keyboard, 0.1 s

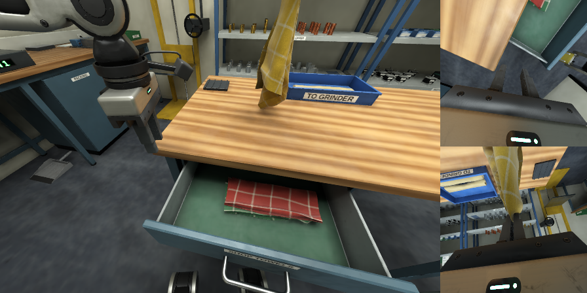R 156 -57 454, 5 71 70, -100 0 7, 3. L -140 204 236, 0 100 0, 7 0 -100, 31. Base. Head -3 43. Camera 1116, 0 68 73, 100 0 0

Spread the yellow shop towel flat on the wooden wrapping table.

R> a2 r13 s14 x3
